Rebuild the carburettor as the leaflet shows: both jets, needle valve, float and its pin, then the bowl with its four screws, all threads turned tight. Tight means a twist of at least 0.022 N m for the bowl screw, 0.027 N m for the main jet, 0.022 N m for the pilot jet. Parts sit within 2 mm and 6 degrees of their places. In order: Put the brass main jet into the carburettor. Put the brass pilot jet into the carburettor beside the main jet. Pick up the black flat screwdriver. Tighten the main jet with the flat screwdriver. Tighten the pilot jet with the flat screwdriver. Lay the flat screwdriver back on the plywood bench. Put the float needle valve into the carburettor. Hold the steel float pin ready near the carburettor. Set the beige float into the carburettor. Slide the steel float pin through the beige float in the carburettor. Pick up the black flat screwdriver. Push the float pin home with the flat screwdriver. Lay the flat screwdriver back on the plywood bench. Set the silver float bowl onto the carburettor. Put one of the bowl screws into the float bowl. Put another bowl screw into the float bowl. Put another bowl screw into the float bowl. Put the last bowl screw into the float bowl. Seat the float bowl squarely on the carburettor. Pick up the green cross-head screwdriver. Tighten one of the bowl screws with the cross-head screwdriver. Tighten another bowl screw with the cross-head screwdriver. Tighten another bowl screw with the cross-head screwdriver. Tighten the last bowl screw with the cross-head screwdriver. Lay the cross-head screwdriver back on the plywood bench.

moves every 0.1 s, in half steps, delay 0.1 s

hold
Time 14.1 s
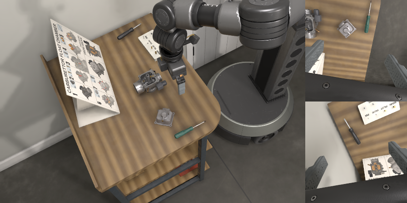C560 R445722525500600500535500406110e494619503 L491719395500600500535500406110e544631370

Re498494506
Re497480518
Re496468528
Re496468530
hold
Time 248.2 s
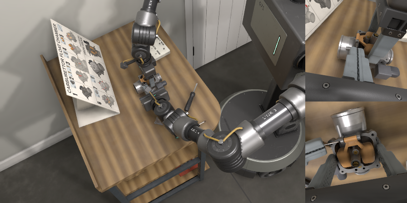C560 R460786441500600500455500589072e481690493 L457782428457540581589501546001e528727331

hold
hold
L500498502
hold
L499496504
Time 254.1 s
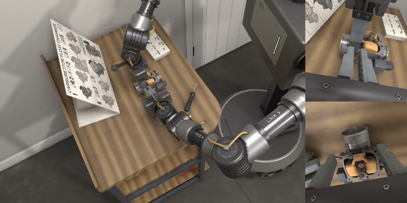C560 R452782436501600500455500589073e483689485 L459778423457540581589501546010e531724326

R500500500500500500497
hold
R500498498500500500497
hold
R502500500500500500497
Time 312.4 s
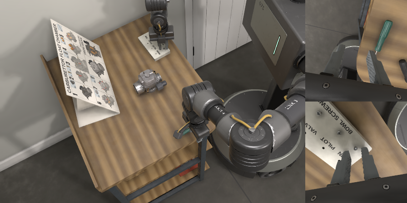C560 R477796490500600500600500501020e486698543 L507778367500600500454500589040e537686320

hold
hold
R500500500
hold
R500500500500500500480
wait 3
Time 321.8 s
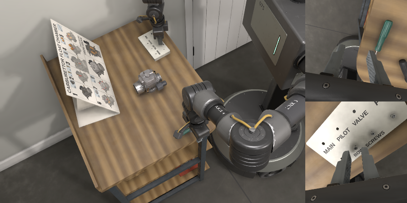C560 R474795500500600500500500600020e490696550 L507778367500600500454500589040e537686320

hold
hold
hold
hold
R500500500500500500480
hold
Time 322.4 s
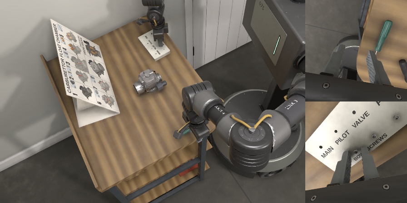C560 R474797500500600500500500600020e490696550 L507778367500600500454500589040e537686320

hold
hold
hold
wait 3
R500490500
R500484500
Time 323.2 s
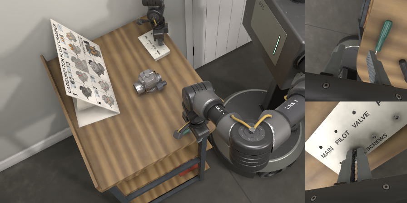C560 R474796500500600500500500600006e490696550 L507778367500600500454500589040e537686320

R500484500
hold
hold
hold
R500484500
R499468496500496500500
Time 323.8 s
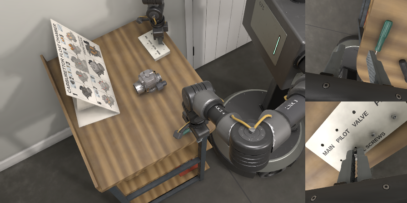C560 R474794500500600500500500600006e490695550 L507778367500600500454500589040e537686320

R496462479500484500500
R491470458500468500500
R485470426500444500500e476470433
R478464398500422500500e470464407
R475456378500406500500e470458385
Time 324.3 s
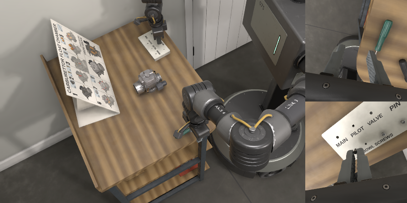C560 R471786490500600500473500596006e486688539 L507778367500600500454500589040e537686320

R475454369500400500500e477460380
R473454369498398502500e486460376
R475458378498406502500
R479466403498424500500
R486474430500444500500
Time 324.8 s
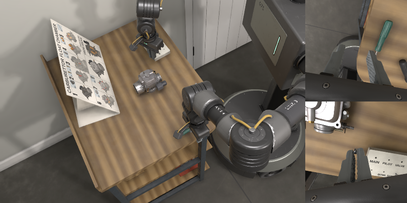C560 R465776460500600500411500546006e483679510 L507778367500600500454500589040e537686320

R492486466500470500500
hold
hold
hold
hold
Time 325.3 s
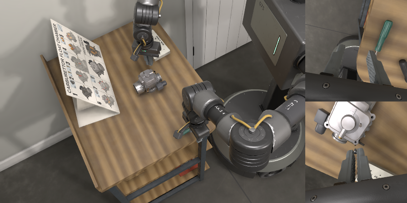C560 R463773453500600500404500529006e483678506 L507778367500600500454500589040e537686320

R500516498493500503500
R500530498489500504500
R500540500489500504500
R498534502
R500522500
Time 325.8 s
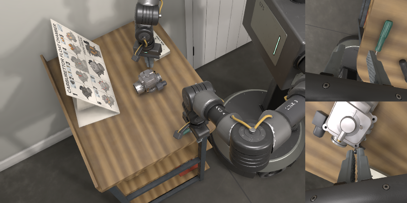C560 R463779453498600494404500529006e482683510 L507778367500600500454500589040e537686320

hold
hold
hold
hold
R500506502
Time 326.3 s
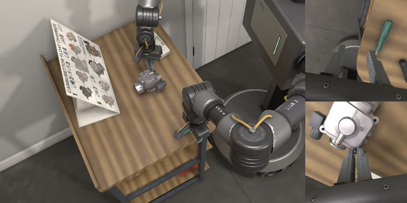C560 R463780453498600494404499529006e482683510 L507778367500600500454500589040e537686320

R500512502498502500500
hold
R500504500
hold
R500500500
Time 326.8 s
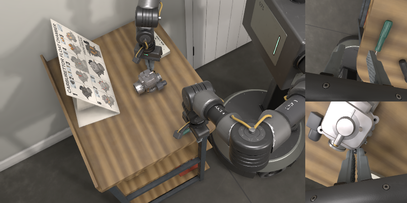C560 R463782453498600493404500530006e481685510 L507778367500600500454500589040e537686320

hold
R500498500500500500510
hold
hold
hold
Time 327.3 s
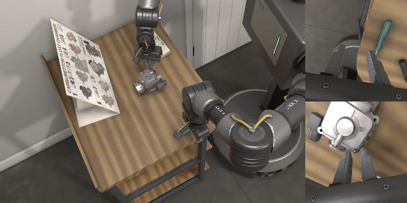C560 R463782453498600493405500530016e481685510 L507778367500600500454500589040e537686320

R500490500
R500474500
R500458500
R502454500
R500462500
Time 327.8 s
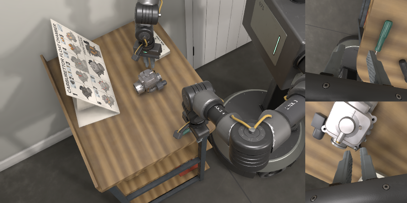C560 R463775453498600493405500530016e483680511 L507778367500600500454500589040e537686320

hold
R500496500
hold
hold
R502506521500520498504
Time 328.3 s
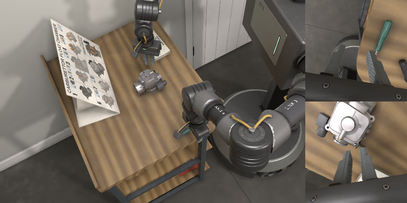C560 R463773453498600493405500530016e483679511 L507778367500600500454500589040e537686320

R506512546501542496500
R506522578503570494500e502514565
R509526599503590494500e506520582
R510532614503606494500e511526596
R511532618503610494500
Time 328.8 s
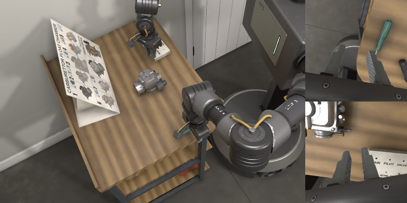C560 R465777469499600496431502572020e483682522 L507778367500600500454500589040e537686320

R511534620503612494500
R511532620503612496500
R512532616505608497500
R511528608505600497500e533522577
R509522585505580497500
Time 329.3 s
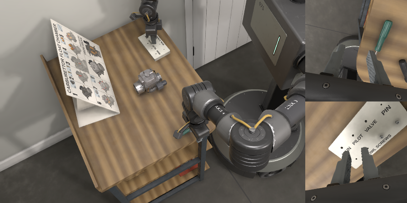C560 R468786500500600499525501597020e491692551 L507778367500600500454500589040e537686320

R505516560502556498500
R503508531502530500500
hold
R500500500
hold
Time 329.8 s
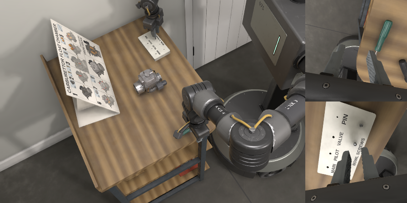C560 R469788508500600500549500587020e494693557 L507778367500600500454500589040e537686320

hold
R500518500
R500536500
R500544500
R500536498
